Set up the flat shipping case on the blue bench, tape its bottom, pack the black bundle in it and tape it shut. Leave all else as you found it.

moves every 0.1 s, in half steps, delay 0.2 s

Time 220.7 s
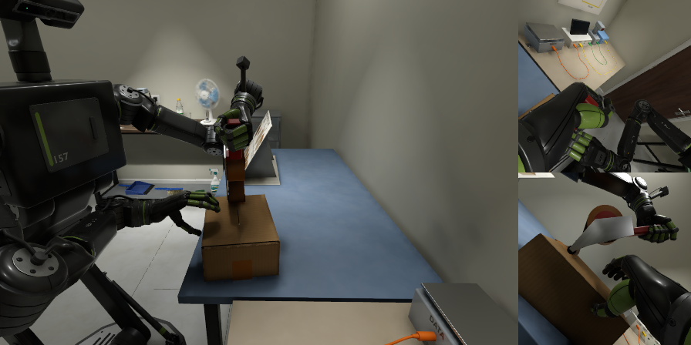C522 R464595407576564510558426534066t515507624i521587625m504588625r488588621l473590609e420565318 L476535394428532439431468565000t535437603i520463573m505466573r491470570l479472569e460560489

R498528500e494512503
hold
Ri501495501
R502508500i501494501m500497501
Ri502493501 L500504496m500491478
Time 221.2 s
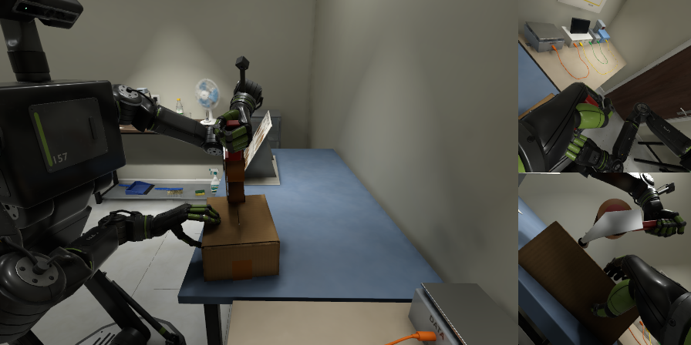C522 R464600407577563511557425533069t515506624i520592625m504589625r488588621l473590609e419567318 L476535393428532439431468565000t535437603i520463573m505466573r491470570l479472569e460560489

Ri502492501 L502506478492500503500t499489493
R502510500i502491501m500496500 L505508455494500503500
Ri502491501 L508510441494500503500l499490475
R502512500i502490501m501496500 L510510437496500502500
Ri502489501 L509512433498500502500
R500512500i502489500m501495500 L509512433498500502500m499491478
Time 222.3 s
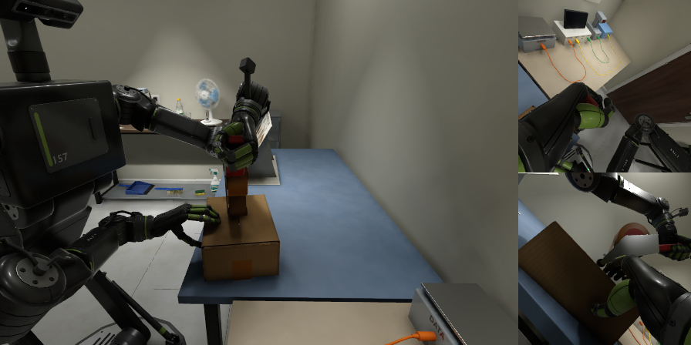C522 R464600407578562511556424532068t515506624i521590625m504588625r488588621l473590609e419568318 L480539366427536442431461562000t536437603i520464573m506466573r491470570l478472569e469555464

Rm500494500 L509514433498498502500
Ri501485501 L509514433498498502500
L509514433498498502500l500490475
Ri501485501 L509516433498500502500t497489493
Ri501484500m500495499 L509516433500500502500m498491478
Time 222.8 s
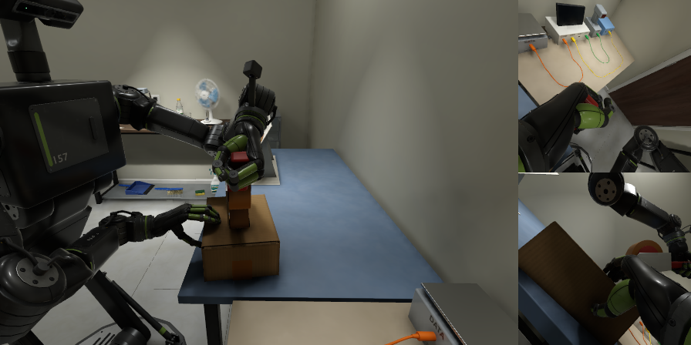C522 R464600407578562511556424532067t515506624i521590625m504588625r488588621l473590609e419568318 L483542348427539444432456559000t536437603i520464573m506466573r491470570l478472569e470549448

L509516433502498502500
Ri501483500 L509514435500498502500
L506506445500498502500e489474453
L504502461500500502500e495468468
L502508480500500502500t498489493e499478486
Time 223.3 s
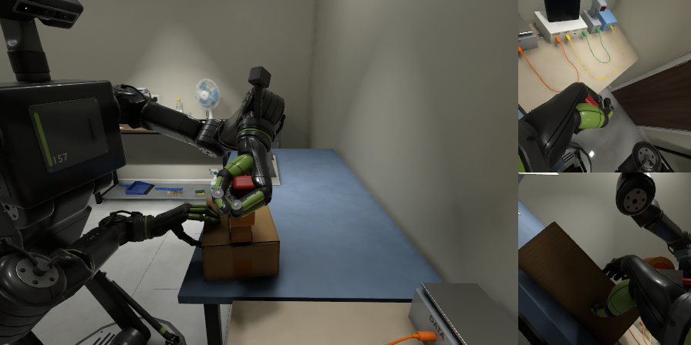C522 R464600407578562511556424532067t515506624i521589625m504587625r488588621l473590609e419568318 L485546330426543447432451555000t535437603i520464573m505466573r491470570l479472569e468541430

Ri501482499 L502516496504498500500m499491478e502488500
L500516516506498499500e506500516
L495510533e511506531
Ri500482499 L495504529506500499500l500490475
Rm499496500
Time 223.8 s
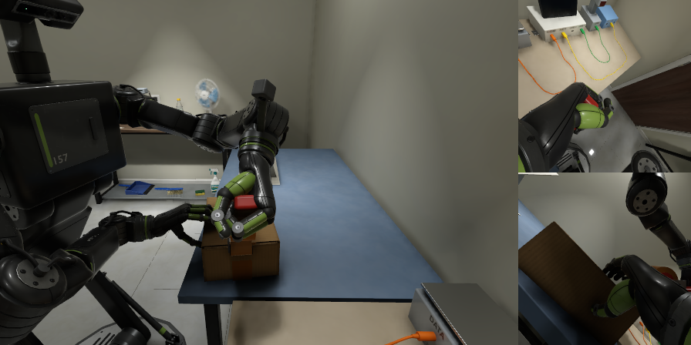C522 R464600406578562512556424532066t515506624i522589625m504587625r488588621l473590609e419568318 L485550327426542447433450555000t535438604i520464572m505466573r491470570l479471569e469540432

Rm499497500
Ri500481500
Rm500497501
L501502508
Ri500480499 L500504504m500491478
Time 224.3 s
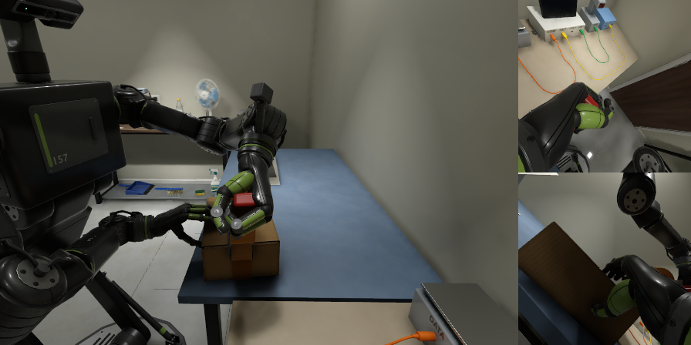C522 R464600407578562512556424532066t515506624i521589625m503587625r488588621l473590609e419568319 L485550328426541446433452557000t535438604i520464572m505466573r491470570l479471569e469542434

Rm500498500 L500514504
L501526506
Rm501498500 L501532506
L501534506t499489493r498491476
L499534508
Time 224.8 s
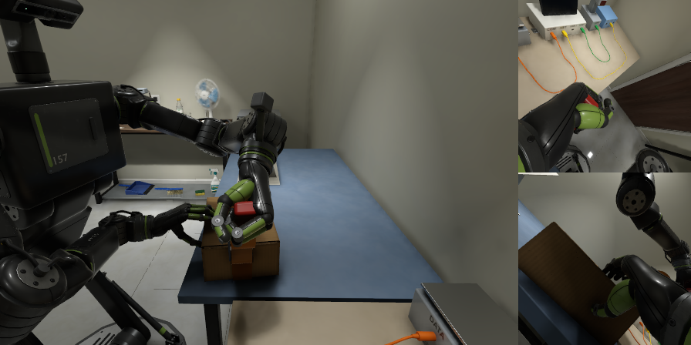C522 R464600407578562512556424532066t515506624i521588625m504586626r488588621l473590609e419568319 L485555328426541447433452556000t535438604i520464572m506466573r491470570l479471569e469544434

Ri500480498m501499499 L499534508m499491478
L501522508
hold
Ri500479499m500499500
hold
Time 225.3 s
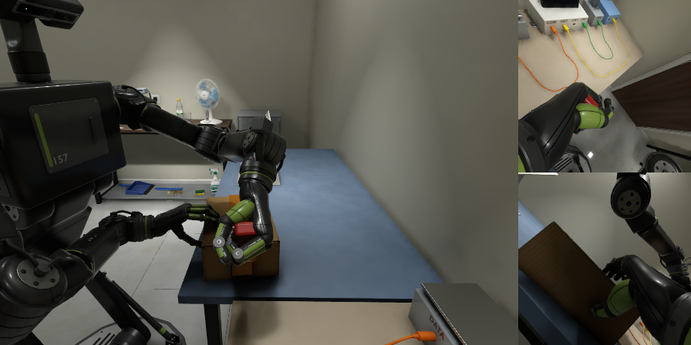C522 R464600407578562512556424532066t515506624i521588625m504587625r488588621l473590609e419568319 L485562328426541447433452556000t536438604i520464572m506466573r491470570l479471569e468548434

Lt498489493
L498490518506498499500
L497480530498498498500
Rm500499501 L496474537492500499500
Ri499478499m500500501 L496472539492500499500r499491476
L496472537492500499500
L496474537492500499500
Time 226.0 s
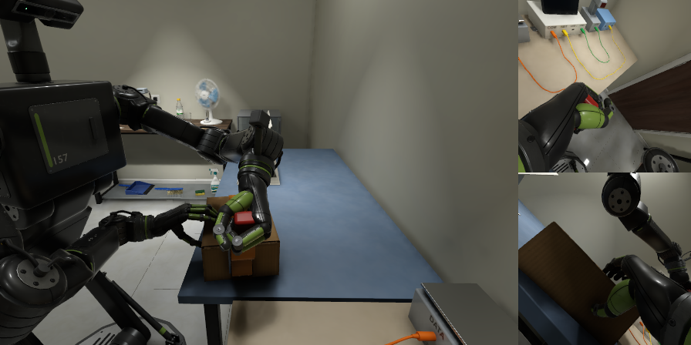C522 R464600407578562512556424532066t515506624i521588625m504587625r488588621l473590609e419568319 L484558333427536442432459561000t536438604i520464572m506466573r491470570l479471569e468552442

Ri500477499 L499482512496498498500
L504492479500498500500
Rm500499500 L507492455502500500500
Ri501477498 L507488447502500500500e497472446
Rm500500499 L503492466m498491478e499476468
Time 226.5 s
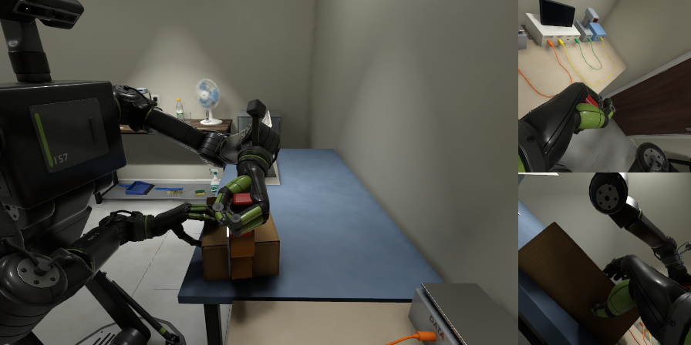C522 R464600407578562511556424533066t515506624i520588625m504587626r488588621l473590609e419568318 L485553333427531439431467565000t536438603i520464573m506466573r491470570l479472569e467554441

Le501486490
hold
hold
Lm499491478
hold
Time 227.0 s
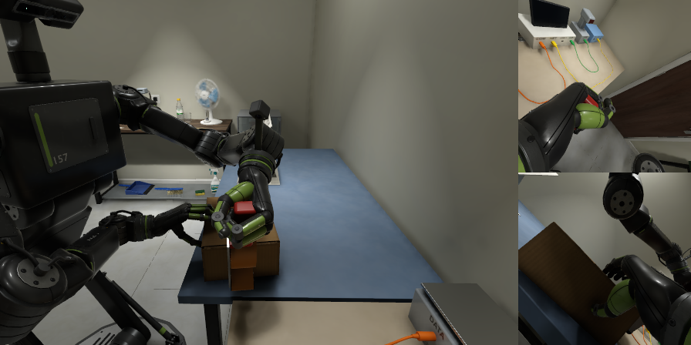C522 R464600407578562512556424532066t515506624i521587625m504587625r488588621l473590609e419568319 L485552327427530438431467565000t536438603i520464573m505466573r491470570l479472569e467552437

L500498502
L502498504l499490476
hold
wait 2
R494492499t500490500i501487501m500510500r500510500l500506498 L496454521
R490468497t500481499i502498504m500518501r500515500l500512495 L492412539500500498500m500491478
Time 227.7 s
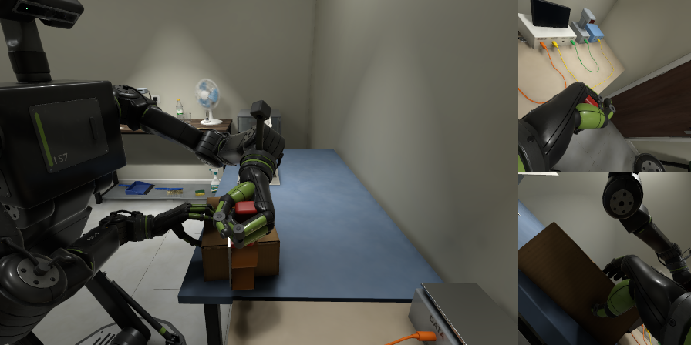C522 R464600407578562512556424532066t515506624i521587625m504587625r488588621l473590609e419568318 L486552327427530438431467565000t536438603i520464573m505466573r491470570l478472569e467552437

R487452489i501503503m500517500l500512494e508472481 L491398553498500496500t498489493
R486446477i500513500r500507500l499508496e505464471 L486410562
R486452459i499517496r500505500l499504498e493462454 L485422574498502498500
R488458445i499516496r500504500 L485436586498502498500e509492571
R498468442496496500500 L484458598498500498500e503506584
